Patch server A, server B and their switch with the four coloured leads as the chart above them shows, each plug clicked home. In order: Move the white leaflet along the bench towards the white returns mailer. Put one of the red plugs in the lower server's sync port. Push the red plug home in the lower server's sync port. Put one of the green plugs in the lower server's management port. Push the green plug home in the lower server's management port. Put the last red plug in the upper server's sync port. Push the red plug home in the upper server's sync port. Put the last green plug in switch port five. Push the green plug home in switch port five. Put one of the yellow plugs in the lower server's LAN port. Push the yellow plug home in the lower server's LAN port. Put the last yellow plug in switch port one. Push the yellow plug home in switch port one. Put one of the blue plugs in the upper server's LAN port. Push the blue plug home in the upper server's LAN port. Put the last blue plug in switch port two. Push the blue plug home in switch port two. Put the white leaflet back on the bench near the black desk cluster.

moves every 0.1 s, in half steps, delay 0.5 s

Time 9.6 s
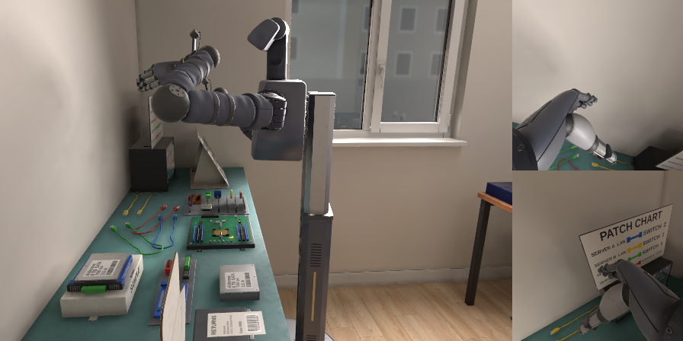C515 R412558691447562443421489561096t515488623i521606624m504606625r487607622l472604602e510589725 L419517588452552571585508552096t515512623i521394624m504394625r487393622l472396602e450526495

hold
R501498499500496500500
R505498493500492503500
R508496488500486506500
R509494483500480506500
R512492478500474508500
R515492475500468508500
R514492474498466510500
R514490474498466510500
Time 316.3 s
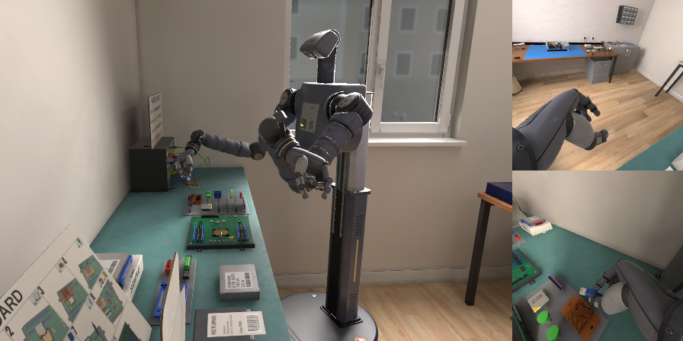C515 R424619676524580445408500460002t516534624i516557625m506545563r490543556l478541551e505605741 L540578479500574433400500500017t515476624i515430625m506457574r490460566l478461559e542594568

R517460542500536500500t504532485i507468483
R515462543501536499500
R514464544501534499500
R512466546500534500500
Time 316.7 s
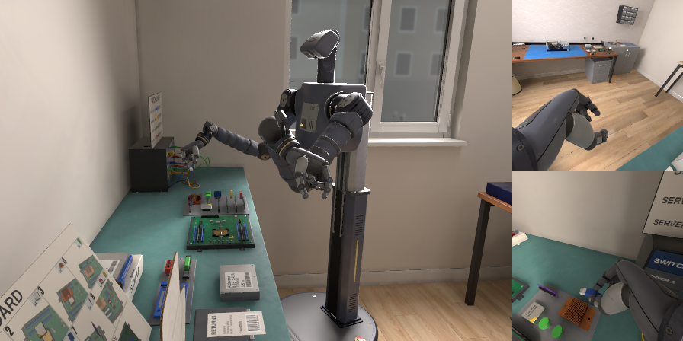C515 R427611684510580441402500482001t516535624i516557625m506545563r490543556l478541551e512606746 L540578479500574433400500500017t515476624i515430625m506457574r490460566l478461559e542594568

R511466547500536500500
R508468547500536500500
R505470550500536500500
R503474551501534499500
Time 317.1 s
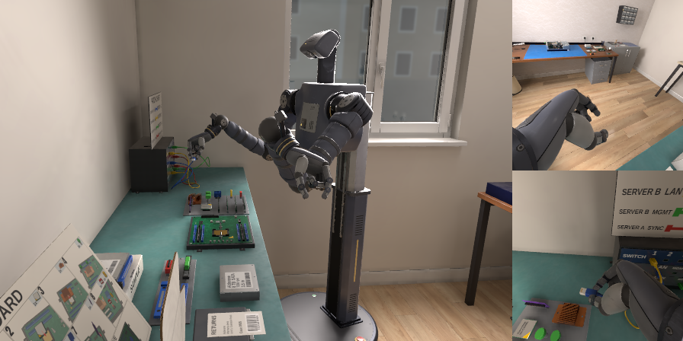C515 R430602693494580440401500510001t516534624i516557625m506545563r490543556l478541551e519608749 L540578479500574433400500500017t515476624i515430625m506457574r490460566l478461559e542594568

R501478551501534499500t503529487i506471485
R496480552500536500500t503528488i506473487l500501500
R492482553500536500500t502520493i504480492m500501499l500501499
R489484553500536500500t501515495i503485494
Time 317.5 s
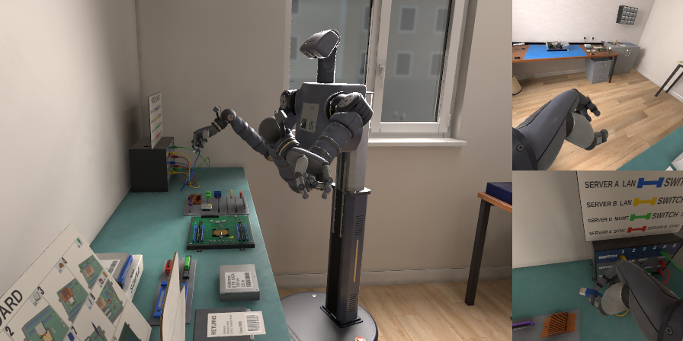C515 R432595704478580444407500537001t516534624i516557625m506545563r490543556l478541551e522608750 L540578479500574433400500500017t515476624i515430625m506457574r490460566l478461559e542594568

R485486552500536500500
R481490550501536499500t502515495i498484493
R475494550501536499500
R468498545500536500500
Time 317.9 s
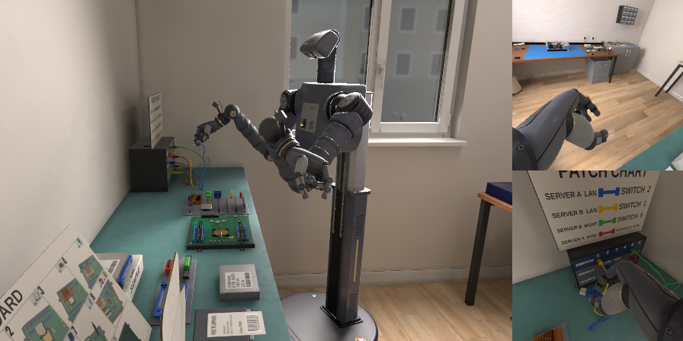C515 R431590716464580452420500560002t516534624i516557625m506545563r490543556l478542551e522609749 L540578479500574433400500500017t515476624i515430625m506457574r490460566l478461559e542594568

R464502541500536500500
R459508535503536500500
R456516529503536500500
R455524522500536500500
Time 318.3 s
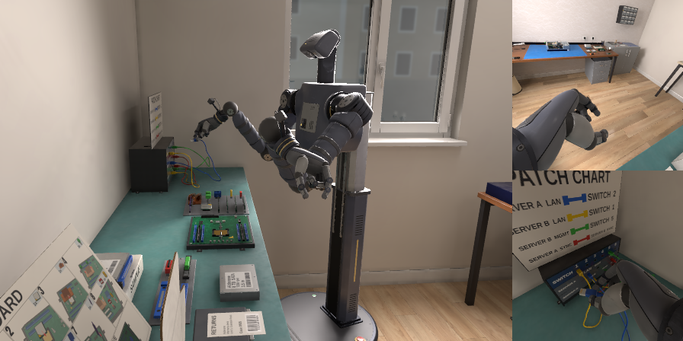C515 R427588729451580465442500582003t516534624i516557625m506546562r490543556l478542550e516608748 L540578479500574433400500500017t515476624i515430625m506457574r490460566l478461559e542594568

R454532515500534500500
R454542507500528500500e477498475
R459550500500520500500e485500478
R466546499501510501500e492504483
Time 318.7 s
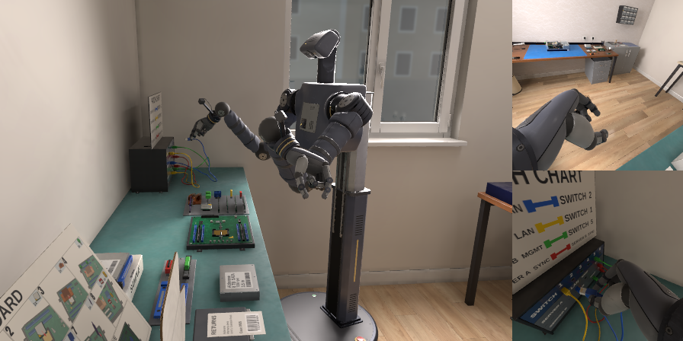C515 R418589738444580480467500594003t516534624i516557625m506546562r490543556l478542550e509606745 L540578479500574433400500500017t515476624i515430625m506457574r490460566l478461559e542594568

R473536497t502519493i504481492m500499501l500500501e496504487
R482524498t501517494i503483493e496502493
R489516497t501516495i502484494e499500496
R494508497500500500500
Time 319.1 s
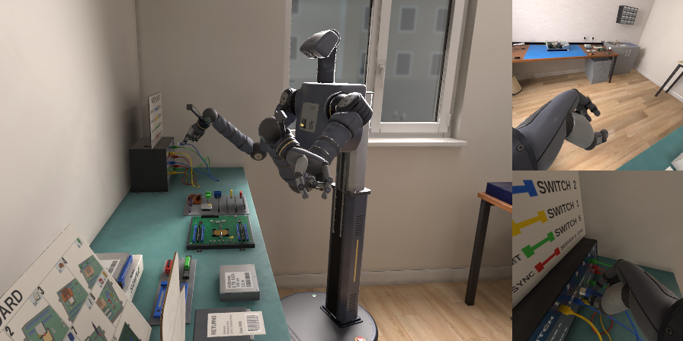C515 R409597741441580491486500599003t516534624i516557625m506546562r490543556l478542550e504606740 L540578479500574433400500500017t515476624i515430625m506457574r490460566l478461559e542594568

R497504500t502516495
hold
hold
hold
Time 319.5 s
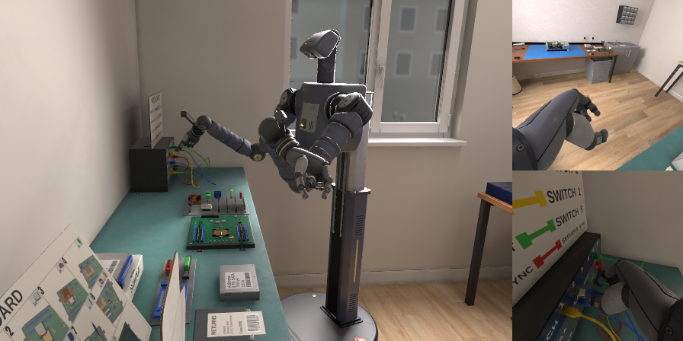C515 R403604740441580493488500599002t516534624i518557626m506545562r490543556l478542551e503606737 L540578479500574433400500500017t515476624i515430625m506457574r490460566l478461559e542594568

R500500500500506500500
R500500497501510499500
R499502496502512496500
R499502499502512496500
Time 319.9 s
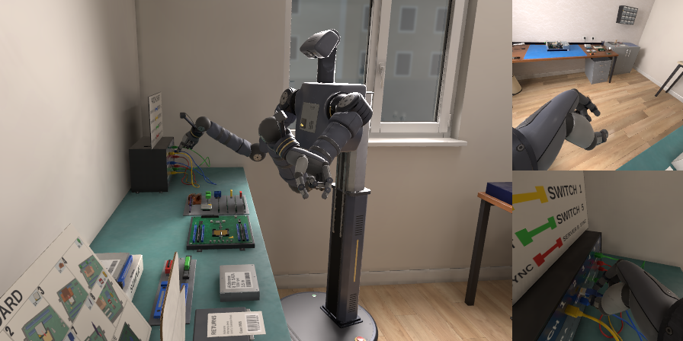C515 R403605740441580493488500599002t516534624i516557626m506545563r490543556l478542551e503606737 L540578479500574433400500500017t515476624i515430625m506457574r490460566l478461559e542594568

R499502499501508499500
R499500499501506499500
R500500500
hold
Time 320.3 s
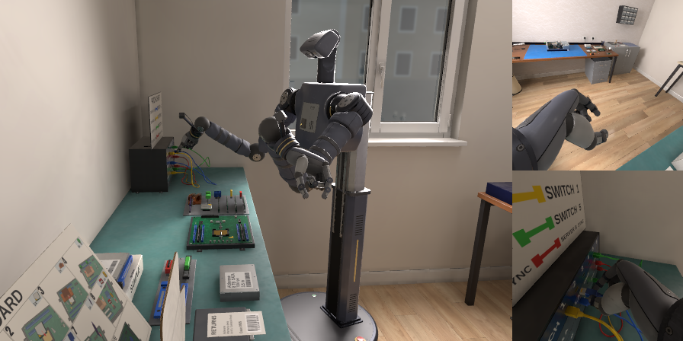C515 R403605740441581497493499600002t516534624i516557626m506545563r490543556l478542551e502606735 L540578479500574433400500500017t515476624i515430625m506457574r490460566l478461559e542594568

hold
hold
hold
R497500500503498500500
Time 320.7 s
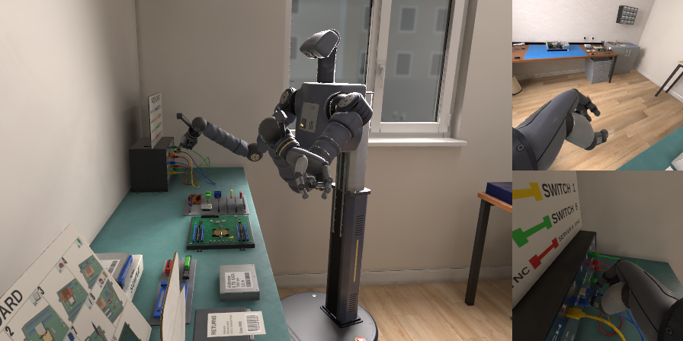C515 R402606740442582501500498600002t516534624i516557626m506545563r490543556l478542551e499605733 L540578479500574433400500500017t515476624i515430625m506457574r490460566l478461559e542594568

R494500500503496500500
R494500500
R494500500501498501500
R493498498
R493500498500500500500
R493500498
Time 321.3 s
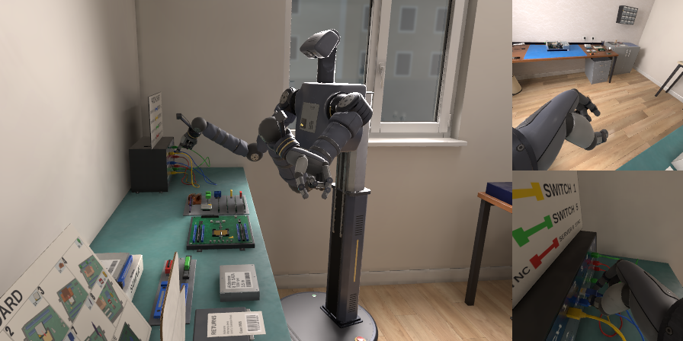C515 R402606740442582502499497600002t516534624i516557626m506545563r490543556l478542551e499605733 L540578479500574433400500500017t515476624i515430625m506457574r490460566l478461559e542594568

R493500498
R494498500
R494500500
Rt502519493i503481492
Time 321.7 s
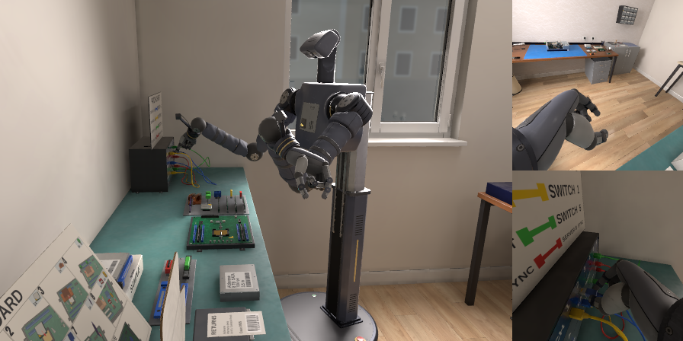C515 R400606740442581501497497600002t516534624i516557626m506545563r490543556l478542551e498605733 L540578479500574433400500500017t515476624i515430625m506457574r490460566l478461559e542594568

R496500498t503522491i504478490
Rt504525490i505475488
Rt505528488i506472486
Rt505530486i506469483
